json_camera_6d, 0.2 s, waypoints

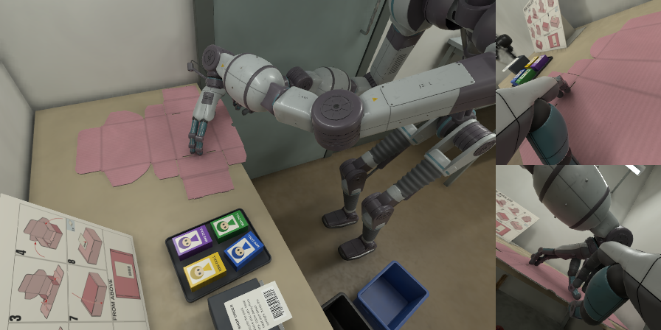R -20 -212 1037, -74 62 24, -54 -33 -78, 26, tips 21 35 153, 30 81 154, 6 81 154. L -152 -107 986, -8 67 74, 19 -72 67, 119, tips 21 45 130, 30 -160 131, 6 -160 132. Base. Camera 1474, 7 -66 -75
{"right": {"position": [-0.020, -0.212, 1.037], "rotation": [0.404, 0.707, -0.581, -0.535, -0.332, -0.777], "gripper": 0.026, "thumb": [0.021, 0.035, 0.153], "index": [0.030, 0.081, 0.154], "middle": [0.006, 0.081, 0.154]}, "left": {"position": [-0.152, -0.107, 0.986], "rotation": [-0.979, -0.190, 0.073, 0.189, -0.716, 0.672], "gripper": 0.119, "thumb": [0.021, 0.045, 0.130], "index": [0.030, -0.160, 0.131], "middle": [0.006, -0.160, 0.132]}, "base": [0.000, 0.000, 0.000]}

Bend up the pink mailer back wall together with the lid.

{"right": {"position": [-0.021, -0.212, 1.037], "rotation": [0.404, 0.707, -0.581, -0.536, -0.332, -0.777], "gripper": 0.027, "thumb": [0.022, 0.034, 0.153], "index": [0.030, 0.082, 0.155], "middle": [0.006, 0.082, 0.154]}, "left": {"position": [-0.152, -0.104, 0.991], "rotation": [-0.979, -0.189, 0.074, 0.190, -0.718, 0.670], "gripper": 0.119, "thumb": [0.024, 0.045, 0.130], "index": [0.030, -0.160, 0.131], "middle": [0.004, -0.156, 0.133]}, "base": [0.000, 0.000, 0.000]}
